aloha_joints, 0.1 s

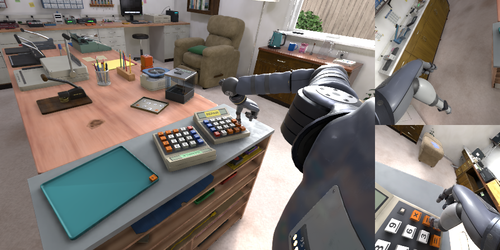R joints 95 117 -113 98 54 -100 134, 113 -710 59, -8 -6 -100, -86 -51 10, 26, tips 15 20 123, 15 78 126, 6 43 74, -10 40 66, -22 39 59. L joints 87 51 -61 120 68 -99 61, 503 202 292, 0 -1 -100, -100 0 0, 96, tips 15 12 123, 21 -106 124, 4 -106 125, -13 -107 122, -28 -104 102. Torso joints 618. Base. Camera 255 123 534, 13 -83 -55, -98 -19 6
[1.520, 0.897, -1.058, 2.100, 1.181, -1.721, 1.062, 1.00, 0.015, 0.012, 0.123, 0.021, -0.106, 0.124, 0.004, -0.106, 0.125, -0.013, -0.107, 0.122, -0.028, -0.104, 0.102, 1.650, 2.043, -1.976, 1.710, 0.938, -1.754, 2.341, 0.27, 0.015, 0.020, 0.123, 0.015, 0.078, 0.126, 0.006, 0.043, 0.074, -0.010, 0.040, 0.066, -0.022, 0.039, 0.059, 0.618, 0.000, 0.000, 0.000]

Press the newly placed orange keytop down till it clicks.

[1.523, 0.897, -1.055, 2.098, 1.185, -1.723, 1.060, 1.00, 0.015, 0.012, 0.123, 0.021, -0.106, 0.124, 0.004, -0.106, 0.125, -0.013, -0.107, 0.122, -0.028, -0.104, 0.102, 1.646, 2.073, -1.930, 1.721, 0.958, -1.763, 2.299, 0.23, 0.015, 0.023, 0.124, 0.015, 0.070, 0.126, 0.006, 0.043, 0.074, -0.010, 0.040, 0.066, -0.021, 0.039, 0.060, 0.617, 0.000, 0.000, 0.000]
